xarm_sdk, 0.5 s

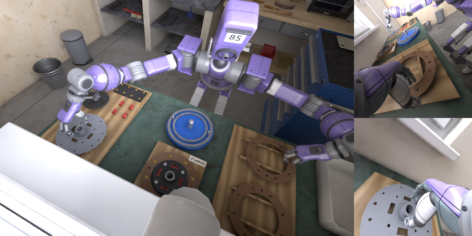R 726 -463 66, 0 0 -100, 96 -28 0, 52, tips 15 14 124, 24 80 125, 6 80 125, -10 40 66. L 459 460 45, -1 6 -100, -25 97 6, 42, tips 15 -18 124, 24 -75 125, 7 -76 125, -10 -40 66. Base. Camera 960 51 730, -57 -17 -80, -39 92 7
right.set_servo_cartesian([726.4, -463.4, 66.5, -180.0, 0.0, 74.0])
right.set_gripper_position(457)
right.move_thumb(15.1, 13.7, 124.4)
right.move_index(23.8, 80.3, 125.4)
right.move_middle(6.1, 80.3, 124.9)
right.move_ring(-10.2, 40.3, 66.1)
left.set_servo_cartesian([458.9, 460.0, 45.2, 176.7, 0.0, -165.3])
left.set_gripper_position(376)
left.move_thumb(15.1, -18.2, 124.1)
left.move_index(23.7, -75.4, 125.2)
left.move_middle(6.7, -75.8, 124.8)
left.move_ring(-10.1, -40.4, 66.1)
base.move(0.0, 0.0, 0.0)

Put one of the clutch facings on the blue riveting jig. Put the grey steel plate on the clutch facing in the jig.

right.set_servo_cartesian([725.7, -463.1, 49.0, -180.0, 0.0, 74.0])
right.move_thumb(15.2, 13.5, 124.4)
right.move_index(23.9, 79.8, 125.4)
right.move_middle(6.0, 81.1, 125.4)
right.move_ring(-10.2, 40.2, 65.5)
left.set_servo_cartesian([458.6, 459.2, 29.8, 176.7, 0.0, -165.3])
left.set_gripper_position(379)
left.move_thumb(15.2, -18.0, 124.1)
left.move_index(23.6, -75.7, 125.1)
left.move_middle(6.8, -75.8, 124.8)
left.move_ring(-10.2, -40.4, 66.7)
base.move(-0.1, 0.0, 0.0)
